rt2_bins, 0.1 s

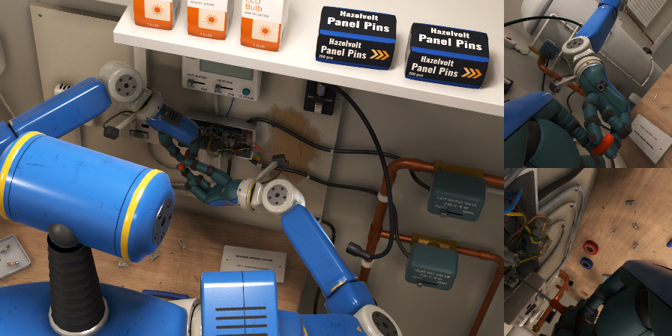R 594 -83 296, 36 85 38, 6 38 -92, 1, tips 15 36 124, 18 59 127, 6 45 62. L 613 -80 302, 16 -12 -98, 17 98 -9, 0, tips 16 -37 124, 16 -56 125, 7 -45 63. Camera -590 -215 1515, 70 0 -71, 6 -100 6

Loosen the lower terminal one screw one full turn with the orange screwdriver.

0 128 128 128 128 128 128 235 128 126 128 128 131 128 128 127 130 128 127 127 122 129 128 254 128 128 128 128 128 128 128 128 128
